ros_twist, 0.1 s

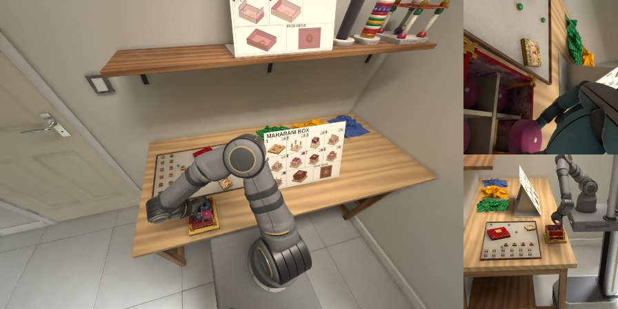R 272 187 92, -29 -30 -91, 71 -70 0, 20, tips 13 16 105, 13 60 105, 6 38 53. Base. Camera 16 142 715, 65 -15 -75, -23 -97 0

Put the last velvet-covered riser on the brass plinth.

twist: {linear: {x: -0.008, y: 0.001, z: -0.057}, angular: {x: 0.00, y: 0.00, z: 0.00}}
gripper: {position: 0.004}
thumb: {thumb_x: 0.000, thumb_y: 0.000, thumb_z: 0.000}
index: {index_x: 0.000, index_y: 0.000, index_z: 0.000}
middle: {middle_x: 0.000, middle_y: 0.000, middle_z: 0.000}
cmd_vel: {linear: {x: 0.000, y: 0.000}, angular: {z: 0.00}}
